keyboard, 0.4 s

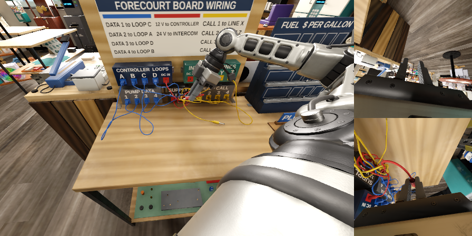R 56 280 423, -47 88 -9, 18 0 -98, 12. L -512 230 17, -41 76 50, -77 0 -64, 27. Base. Head -40 43. Camera 472, 0 68 73, 100 0 0

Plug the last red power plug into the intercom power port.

R> a1 r11 w18 e16 j2 x12
